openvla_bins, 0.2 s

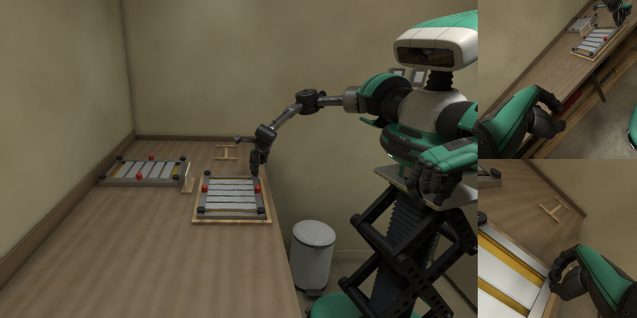R 66 53 1261, -3 93 37, -10 -37 92, 20, tips 13 29 124, 23 63 125, 6 64 126, -11 43 56, -22 42 51. L 373 77 598, -1 92 38, 98 10 -20, 16, tips 15 -31 125, 23 -61 126, 7 -62 126, -10 -40 66, -21 -39 59. Base. Camera 573, 3 -93 -38

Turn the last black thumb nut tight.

128 128 128 128 128 128 12 127 123 130 128 130 129 128 130 128 128 128 128 128 128 128 128 128 128 128 128 128 42 128 128 128 128 128 128 128 128 128 128 128 128 128 128 128 128 128 128
